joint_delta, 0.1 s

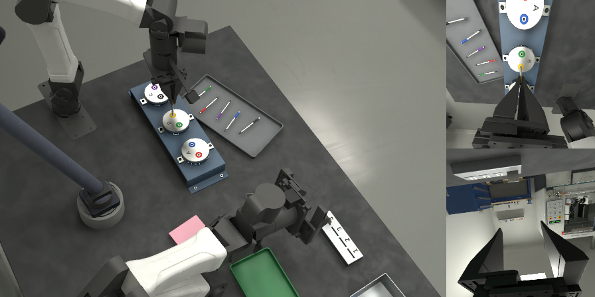R joints 4 -52 164 -8 93 -3, 348 -295 129, 97 0 -25, -2 100 -7, 75. L joints 38 -5 110 74 91 116, 250 105 117, 2 1 -100, -98 21 -2, 4. Camera -199 -674 1306, 33 43 -84, 83 -55 5

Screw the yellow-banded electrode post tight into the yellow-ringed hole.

L495527474501504339496
